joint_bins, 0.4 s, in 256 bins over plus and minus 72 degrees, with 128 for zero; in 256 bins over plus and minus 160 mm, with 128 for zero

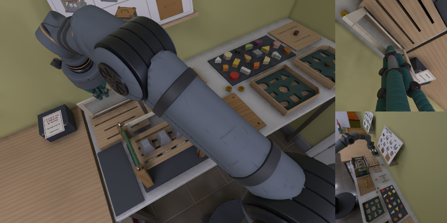R joints -52 28 58 51 -26 66 99, 693 331 185, 30 1 -96, -96 -2 -30, 12. Torso joints 855. Base. Camera 192 273 670, 53 -19 -82, -46 -89 -9

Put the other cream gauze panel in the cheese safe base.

128 127 127 128 127 130 128 20 128 128 128 128
